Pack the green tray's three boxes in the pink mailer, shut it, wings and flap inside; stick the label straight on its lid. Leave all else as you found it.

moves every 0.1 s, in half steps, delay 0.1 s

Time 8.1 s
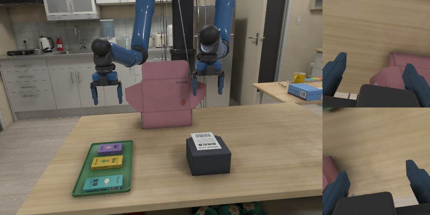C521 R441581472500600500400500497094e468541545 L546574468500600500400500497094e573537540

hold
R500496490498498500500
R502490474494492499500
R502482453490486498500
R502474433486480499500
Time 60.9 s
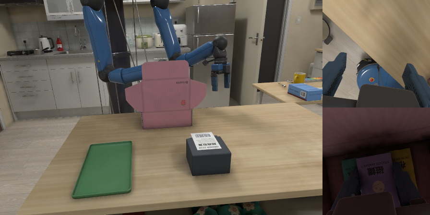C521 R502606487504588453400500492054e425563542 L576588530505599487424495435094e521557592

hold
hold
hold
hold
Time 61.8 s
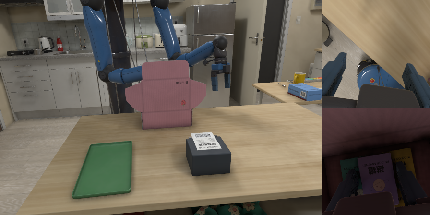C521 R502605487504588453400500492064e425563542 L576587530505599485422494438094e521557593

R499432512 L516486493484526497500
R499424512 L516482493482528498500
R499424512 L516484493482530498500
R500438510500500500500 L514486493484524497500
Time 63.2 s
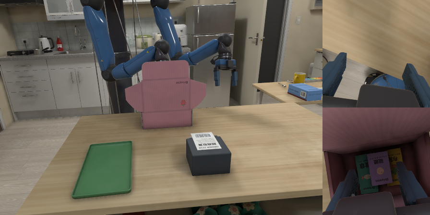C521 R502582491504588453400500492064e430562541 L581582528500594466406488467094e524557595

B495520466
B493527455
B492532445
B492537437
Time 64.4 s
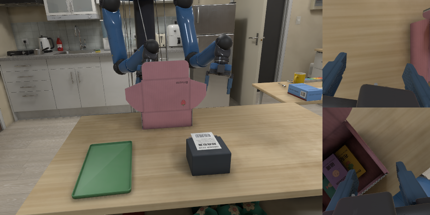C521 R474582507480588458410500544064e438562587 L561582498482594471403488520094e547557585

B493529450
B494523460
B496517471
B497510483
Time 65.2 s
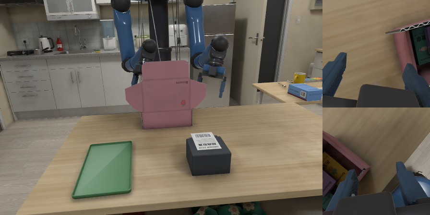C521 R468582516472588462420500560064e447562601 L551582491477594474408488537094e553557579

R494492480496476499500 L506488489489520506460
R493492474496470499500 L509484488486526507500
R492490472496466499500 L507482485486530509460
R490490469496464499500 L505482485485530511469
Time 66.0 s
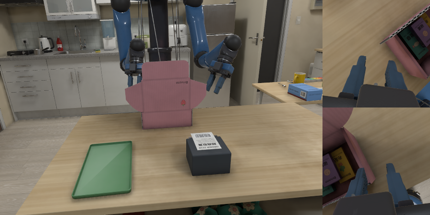C521 R464579505494587451402504519034e444562601 L553576485455584470431489571034e559555575

R492490472496466499500 L507480487483532511500
R490490471496464499500 L507480487485530511500
R492490472496464499500 L507482487486528509500
R492490472496464499500 L507484487486528509500
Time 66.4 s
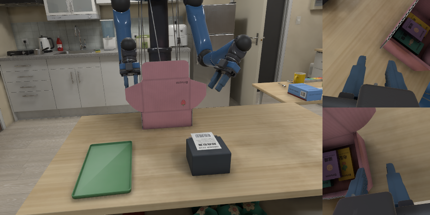C521 R462576498508585449400505492034e443562598 L555572482442577472450494587034e563552569

R492490472496464499500 L506486491488522508500
R491490474496464499500 L503490495491514504500
R491490476497464497500 L501494496496508501500
R490488473497466497500
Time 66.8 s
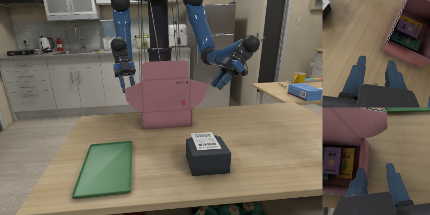C521 R461574492523584451407505465034e442561592 L556569480434571476466500594034e566549565

R490490473496466499500
R491492476496464499500
R491490476496464499500
R489488475496464499500
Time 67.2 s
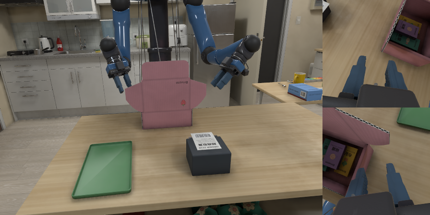C521 R459572486537582457420505440034e439558584 L556569479433571477467500594034e567548565

R489490475496464499500
R489490475498466500500 L500500502
R489490475498466500500
R491490476496464499500
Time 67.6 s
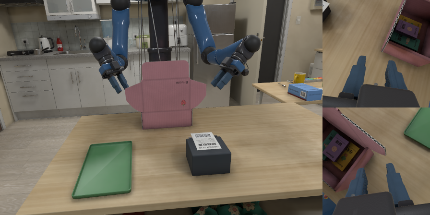C521 R456570480548581466439504421034e436554573 L556569479433571477467500594034e567548565

R489490475496464499500
R489490477496466499500
R489490477497466497500
R488490479498468498500
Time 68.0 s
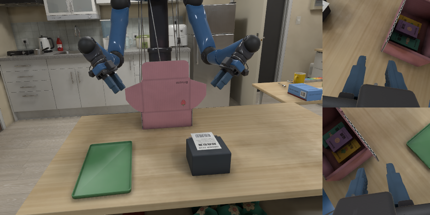C521 R454568475557580479463502407034e432548562 L556569479434571477467500594034e567548565

R491492484498474500500
R494494489498482500500
R497496495498492500500
hold
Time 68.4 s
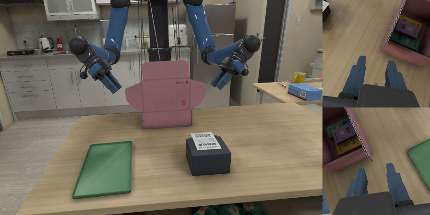C521 R452567471561579490483501402034e430541553 L556569479434571477467500594034e566548565

hold
hold
R510502500500494502500 L492502500500504502500
R520506500500488502500 L482506498500510502500
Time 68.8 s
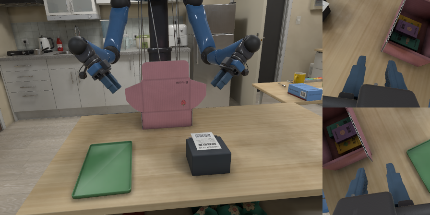C521 R452567471561579490483500401034e430540553 L556569480433571477467500594034e567548565

R532510503500484500500 L470508497500516500500
R540512505500480500500 L462510498500522500500
R542510505500480500500 L460510497500522500500
R536508504500482500500 L462510498500520500500
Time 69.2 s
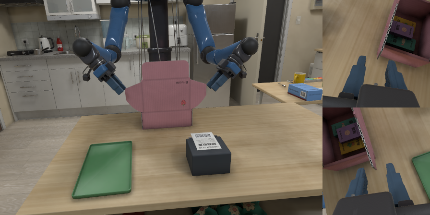C521 R459569471561579497495500400034e432539551 L550571479431570485478500598034e565547562

R530508504500484500500 L469508499500516500500
R522506503500488500500 L478506499500512500500
R512502503500494500500
L496500501
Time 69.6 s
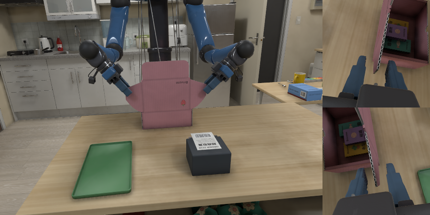C521 R465571472561579505508500400034e435537548 L543573479429570494491500600034e563545558

hold
R500498500500500500466 L500498500500500500466
hold
hold
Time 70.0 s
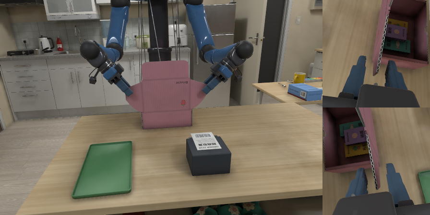C521 R466571472561579505508500400034e436536548 L543573479429570494492500600034e563545558

hold
hold
hold
hold
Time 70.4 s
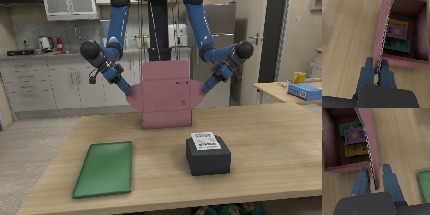C521 R466571472561579505508500400017e436536548 L543573478429570494492500600007e563544558

hold
R500500502 L500500502
R501500504500506500500 L499500504500494500500
R501500506500514500500 L496500507500486500500
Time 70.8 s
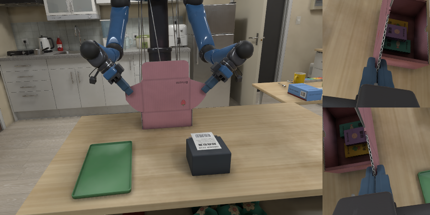C521 R466571472561579504506500400005e436537549 L543573479429570493490500599006e563545559

R502500511498522500500 L495500513498478500500
R505500515498530500500 L492500517498470500500
R506500518498534500500 L490500518498466500500
R506500518498534498500 L490502518498466502500
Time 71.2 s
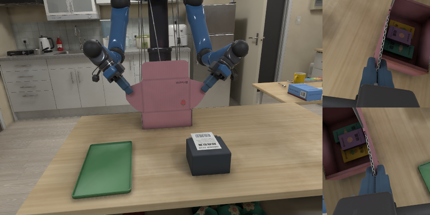C521 R466571475561579492488499401005e436543555 L542573481432570479472501596006e561550566

R509502516497534497500 L488502518498466502500
R509502516497534497500 L488502518498466502500
R511502517498534498500 L488502518498466502500
R511502517497536497500 L486502515496466501500
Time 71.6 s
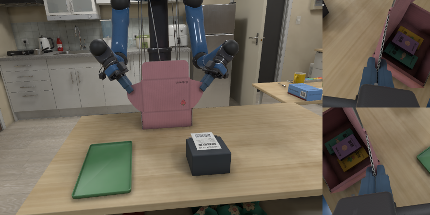C521 R467571479556578473460497408005e438552570 L540573486441569459445503583006e556558583

R511502515497536497500 L484504515496466501500
R513504515497534497500 L484504515495466503500
R513504513495534497500 L483504513495466503500
R513504513495536497500 L483504513496466501500
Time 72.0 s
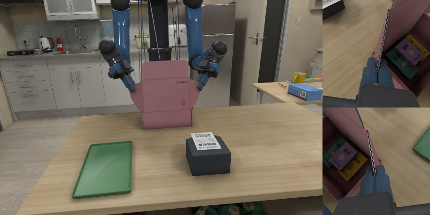C521 R468571482549576458440495421005e440557578 L538574489451567444427504568006e552561593

R512504513495536497500 L485506513496466501500
R512506513497534497500 L485506513495464503500
R512506513495534495500 L485506513495464503500
R513506513493534494500 L483506511493466503500
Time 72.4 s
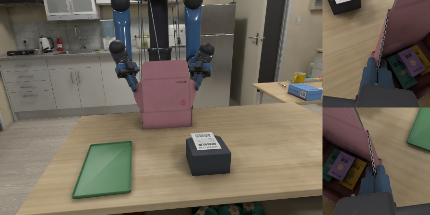C521 R470572485538574444420494440005e442560590 L535574491468564430411505546006e548563606

R513506513493534494500 L483506511493466505500
R514506511493534494500 L483506511493466505500
R514508511491534494500 L483508511491468504500
R514508511491534494500 L483510511489468506500
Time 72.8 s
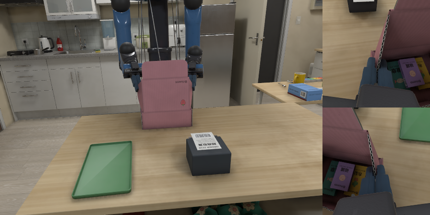C521 R473573488524569431407495463005e443562599 L532575494486559420402504521006e548563616

R512510513487532493500 L483510511487470505500
R512512513483528492500 L485514511485472505500
R511514517479524491500 L487516512478476505500
R508518518475518492500 L489520514472480504500
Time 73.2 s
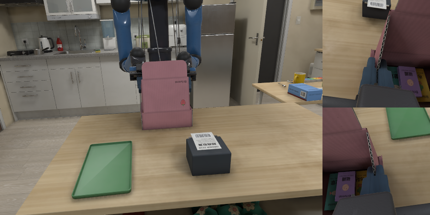C521 R475575491510559420401498486002e442563608 L528578496503548412400502498006e551562622

R504522519471510494500 L492522517469488501500
R500524520468504495500 L497524516466496499500
R500524518468502497500 L499526514466500499500
R501524515468500497500 L497526512469500499500
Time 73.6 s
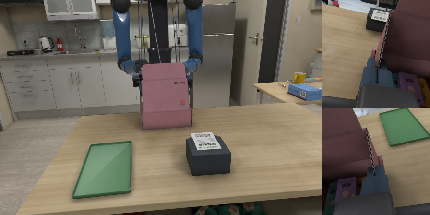C521 R476580495506538408400501494002e437563619 L527583499509526404400499490006e556561627

R500520510476500499500 L498522510476500499500
R500514508484500500500 L499516506482500498500
R501508506492500500500 L499508504490500500500
R502502502
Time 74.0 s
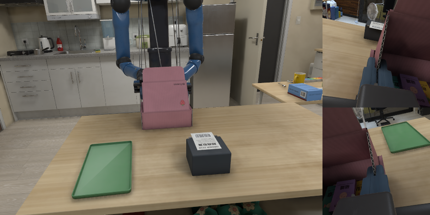C521 R476584497506521403400501494002e434562624 L527587501509508401400499491006e557561628

R502500500500498500500
hold
hold
R500498500500500500514
hold
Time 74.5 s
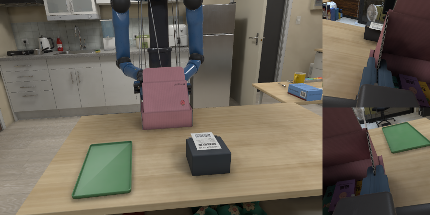C521 R476584497507521403400501493002e434562624 L527587501509508401400498490006e557561628

hold
hold
R500498502
R498496518
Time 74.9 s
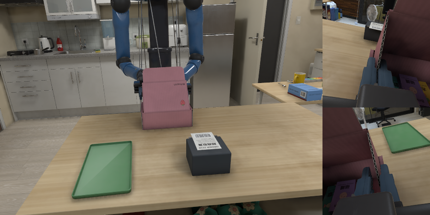C521 R476584497507521403400501493016e434562624 L527587501509508401400499491006e557561628

R496492538
R488494553503500503500
R478502563507498504500
R457518564517494508500
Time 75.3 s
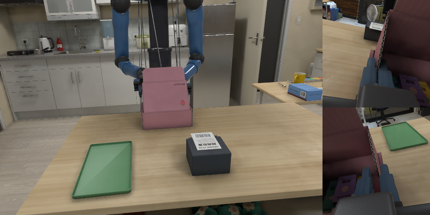C521 R474583506507523403400500493016e428560633 L527587501509508401400499491006e557561628

R439530556526492514540
R441512518527496516540
R454486478526498514540
R469470446522492511540
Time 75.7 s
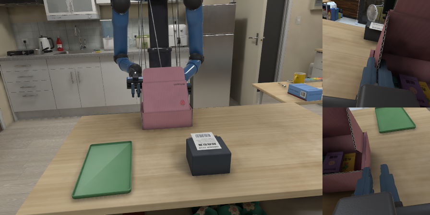C521 R463586515508539408401493488016e428557642 L527587501509508401400499490006e557561628

R481464430516482510534
R484466431511474506500
R485472439507468504500
R487474446506464501500
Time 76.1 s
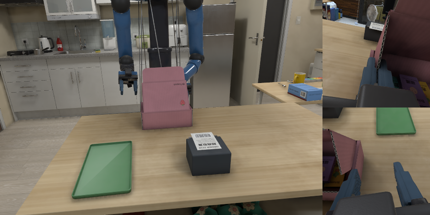C521 R458579500518552416405488472058e439562626 L527587501509508401400499491006e557561628

R493476447506464501500
R506478444506464501500
R519480441506464501500
R536480438506464501500
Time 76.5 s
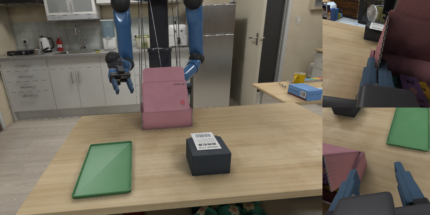C521 R457574489537555425414489450058e440563610 L527587501509508401400498490006e557561628

R551482437506464501500
R563482436506464501500
R569482435506464501500
R570480442506466501500
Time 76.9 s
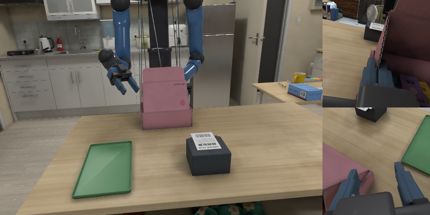C521 R469570474557558443434491425058e439557581 L527587501509508401400498490006e557561628

R570478452506466501500
R570468472506464501500
R569456495504464501500
R568446519504466501500
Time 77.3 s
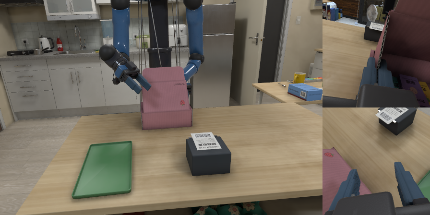C521 R483565465569561460454494411058e441550566 L527587501509508401400498490006e557561628

R566438537504466499500
R562438553504464499500
R554448563504464499500
R538474578504464499500
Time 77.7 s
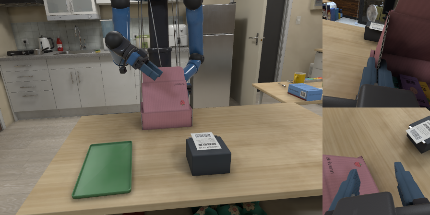C521 R499551474577562485483497402058e447544557 L527587501509508401400499491006e557561628

R521500589504466499500
R508520584502472498500
R501530570502480498500
R499536553
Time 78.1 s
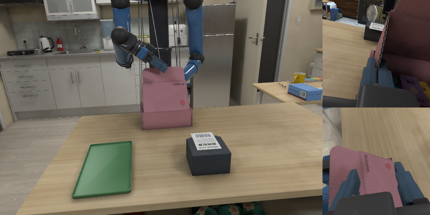C521 R504550490579562502504499400058e447547561 L527587501509508401400499491006e557561628

R497542540
R498548528
R498556518
R499556504
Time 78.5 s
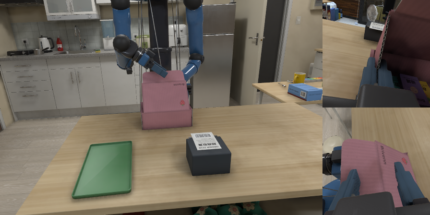C521 R503560500579561506508500400059e446553571 L527587501509508401400499490006e557561628

R499550494
R501542488500500502500
R501536484
R500530482
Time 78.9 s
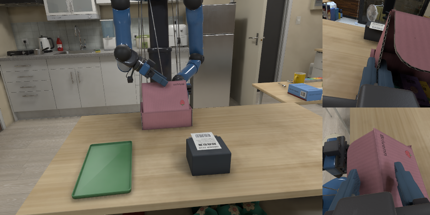C521 R503568500579561507508501400059e446553572 L527587501509508401400499491006e557561628

R500526484
R500516490
R499508494
hold
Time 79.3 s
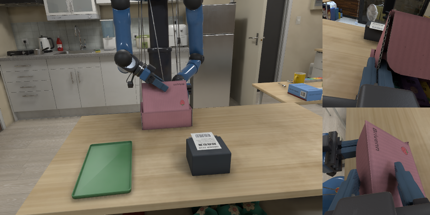C521 R503573497579561507508501400059e446553570 L527587501509509401400499490006e557561628

hold
L500498500500500500510
L500498500500500500508
hold
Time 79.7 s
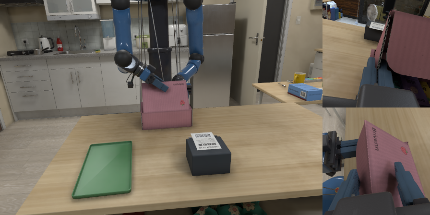C521 R503573496579561507508501400059e446553570 L527587501509509401400499490006e557561628

R500502498498500502497
R500502498500500502509 L499500504
R500504498500500500500 L498500520
L495496542
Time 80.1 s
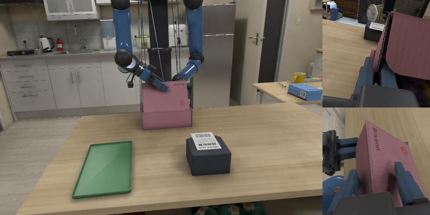C521 R503573496578562507509500400059e446552570 L527587502509509401400499490014e557561628

L494494556
R498502500 L497494561
L515496542502496498500
R498502500500502500490 L541500517506492499500
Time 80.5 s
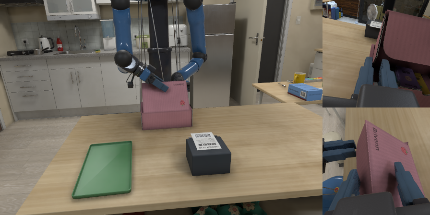C521 R503573496579561507509500400059e446552570 L525586513509509401400499490014e564559634

R500506500494502501500 L569502503510488492500
R500510502485500501500 L590504499512486482500
R499514504476500499500 L599506495512484474500
R498518508468500497500 L600506485512484472520
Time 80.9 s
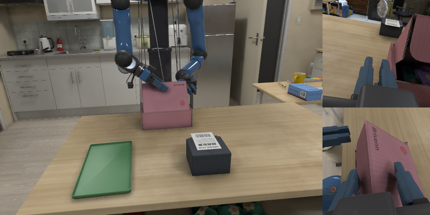C521 R503574497579561504508495400058e446554572 L540586515518515403402506483014e563557641

R499524512466500497500 L592510463514482472500
R499528512464500496500 L583512438514482474500
R499532512464502496500 L572514422515484477500
R499534512464502498500 L564512412515486479500
